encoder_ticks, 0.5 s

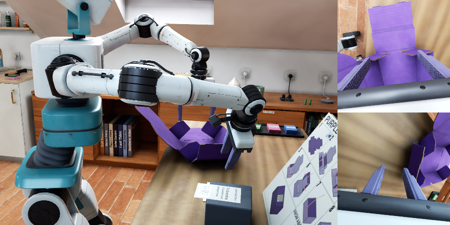R joints 101 56 -113 78 -49 70 11, 522 -273 927, 1 53 -85, 2 85 53, 48. L joints 117 17 -128 82 -57 69 138, 518 118 940, -1 0 -100, 100 -1 -1, 125. Torso joints 351. Base. Camera 177 -1194 1350, 16 95 -28, 99 -16 2
3203,2686,760,2931,1493,2839,2176,48,3380,2247,591,2977,1396,2829,3623,125,351,0,0,2048

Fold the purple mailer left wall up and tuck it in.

3201,2682,761,2926,1495,2841,2174,48,3360,2246,581,2982,1384,2806,3635,85,351,0,0,2048
